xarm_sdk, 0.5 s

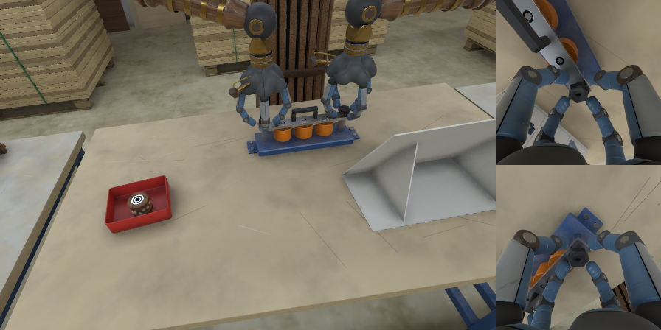R 566 -145 107, 0 0 -100, -100 -5 0, 49, tips 0 -35 179, 34 0 179, 0 34 179, -35 0 179. L 533 103 107, 0 0 -100, -93 -37 0, 50, tips 0 34 179, 34 1 179, 0 -35 179, -34 0 179. Base. Camera 1288 -147 612, -72 -6 -69, -1 100 -8
right.set_servo_cartesian([566.0, -144.9, 107.1, 180.0, 0.1, -87.2])
right.set_gripper_position(213)
right.move_thumb(0.0, -34.7, 178.5)
right.move_index(34.2, 0.0, 178.6)
right.move_middle(-0.3, 34.0, 178.6)
right.move_ring(-34.8, 0.0, 178.8)
left.set_servo_cartesian([532.9, 103.0, 107.0, 179.8, -0.1, -68.3])
left.set_gripper_position(216)
left.move_thumb(0.0, 34.4, 178.8)
left.move_index(34.1, 0.5, 178.5)
left.move_middle(0.0, -34.7, 178.7)
left.move_ring(-34.3, 0.1, 178.6)
base.move(0.0, 0.0, 0.0)

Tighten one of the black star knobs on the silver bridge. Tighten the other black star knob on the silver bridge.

right.set_servo_cartesian([566.5, -144.7, 107.5, 180.0, 0.1, -36.5])
right.set_gripper_position(135)
right.move_thumb(0.0, -28.5, 176.6)
right.move_index(24.9, 0.0, 175.7)
right.move_middle(-0.3, 24.7, 175.7)
right.move_ring(-25.2, 0.0, 175.9)
left.set_servo_cartesian([532.3, 102.6, 107.8, 179.6, 0.1, -17.2])
left.set_gripper_position(135)
left.move_thumb(0.0, 26.5, 176.9)
left.move_index(25.2, -0.2, 175.6)
left.move_middle(0.0, -25.4, 175.8)
left.move_ring(-25.0, 0.1, 175.7)
